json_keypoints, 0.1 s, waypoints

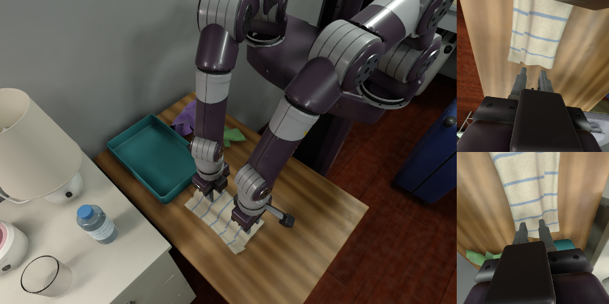R 461 -30 72, 0 -1 -100, 100 1 0, 26. L 467 114 90, -1 0 -100, -100 0 1, 27. Base. Camera 706 275 790, -43 -42 -80, -68 73 -2
{"right": {"points": [461.6, -29.2, 192.0, 438.3, -30.1, 72.1, 484.0, -29.7, 72.0]}, "left": {"points": [467.6, 114.5, 209.8, 443.0, 114.5, 90.1, 490.0, 114.4, 89.6]}, "base": [0.0, 0.0, 0.000]}

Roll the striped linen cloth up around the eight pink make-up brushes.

{"right": {"points": [461.4, -39.3, 177.0, 441.5, -40.6, 56.5, 487.2, -40.7, 57.6]}, "left": {"points": [464.4, 73.3, 189.8, 441.4, 72.1, 69.7, 488.4, 72.0, 69.9]}, "base": [0.8, 0.2, 0.001]}
